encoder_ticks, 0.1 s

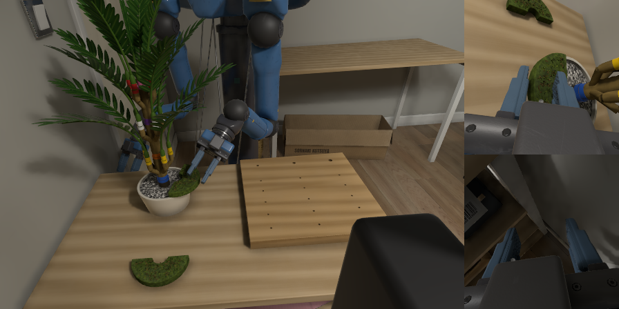R joints -7 -21 127 -7 -64 10, 449 -198 639, 68 -3 -74, -5 -100 0, 60. L joints 4 -10 140 9 -70 26, 515 215 805, 87 -9 -49, 19 -85 49, 33. Torso joints 438. Base. Camera 982 623 1264, -71 -45 -55, -50 86 -6
1974,1808,3497,1969,1317,2161,60,2097,1939,3638,2153,1249,2342,33,438,0,0,2048

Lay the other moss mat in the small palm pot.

1974,1808,3496,1969,1317,2161,60,2073,1943,3634,2134,1254,2365,33,438,0,0,2048
